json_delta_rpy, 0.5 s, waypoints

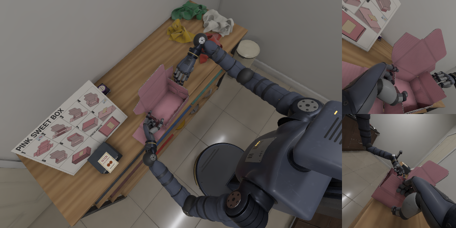R 602 -116 974, -3 33 -94, -8 94 33, 41, tips 15 20 125, 21 74 126, 4 76 126, -13 75 121, -27 77 109. L 581 134 929, 7 -99 -11, -100 -8 6, 37, tips 18 -20 124, 20 -103 125, 6 -43 74, -10 -40 66, -21 -39 59. Base. Camera 310 287 1749, 26 -25 -93, -76 -65 -4

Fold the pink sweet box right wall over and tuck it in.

{"right": {"position": {"x": 0.2, "y": 14.3, "z": 0.0}, "rotation": {"roll": 0.1, "pitch": 0.0, "yaw": -0.1}, "grip": 0.43, "thumb": {"thumb_x": 0.1, "thumb_y": -0.2, "thumb_z": 0.2}, "index": {"index_x": 0.0, "index_y": 0.2, "index_z": 0.1}, "middle": {"middle_x": 1.0, "middle_y": 0.2, "middle_z": 0.0}, "ring": {"ring_x": 0.0, "ring_y": -0.2, "ring_z": 0.0}, "little": {"little_x": -0.1, "little_y": -0.2, "little_z": 0.0}}, "left": {"position": {"x": 0.5, "y": -0.2, "z": -4.3}, "rotation": {"roll": 0.0, "pitch": 0.6, "yaw": 0.0}, "grip": 0.40, "thumb": {"thumb_x": -2.9, "thumb_y": 0.5, "thumb_z": -0.1}, "index": {"index_x": -1.6, "index_y": -1.5, "index_z": -0.3}, "middle": {"middle_x": -0.3, "middle_y": -0.2, "middle_z": 0.4}, "ring": {"ring_x": 0.4, "ring_y": 0.4, "ring_z": 0.0}, "little": {"little_x": 0.3, "little_y": 0.0, "little_z": 0.1}}}
